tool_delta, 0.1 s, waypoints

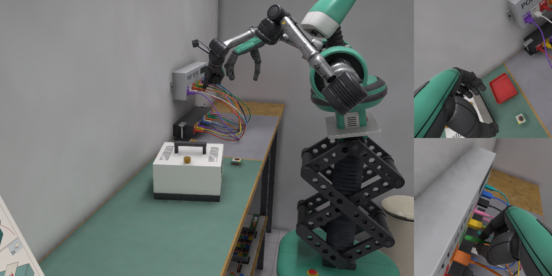R -6 346 1805, -36 93 7, 28 4 96, 0, tips 13 42 123, 16 54 125, 7 42 68, -9 41 59, -21 40 54. L 125 231 1406, 0 100 0, 98 0 -22, 61, tips 15 -9 125, 21 -85 126, 4 -85 125, -12 -86 122, -27 -87 110. Base. Camera 538, 0 30 95, 100 -1 0

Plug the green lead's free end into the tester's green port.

R501500499501500500503t502491501i499507500m500501503r500499504l500499503 L500500500500500500501t500500500i500501500m500500500r500500500l500500500 B500501500
